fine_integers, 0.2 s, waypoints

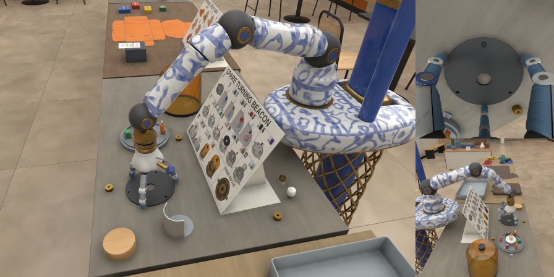R 625 141 13, -1 1 -100, 98 17 0, 142, tips 0 -81 147, 67 39 147, -73 41 146. Base. Camera 635 848 722, -20 -77 -60, -97 23 4
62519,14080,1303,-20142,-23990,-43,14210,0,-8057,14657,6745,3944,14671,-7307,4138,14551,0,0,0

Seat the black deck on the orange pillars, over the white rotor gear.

62528,14089,1575,-20148,-23982,-43,12944,-100,-7357,14857,5960,3458,14870,-6499,3613,14905,2,5,-2
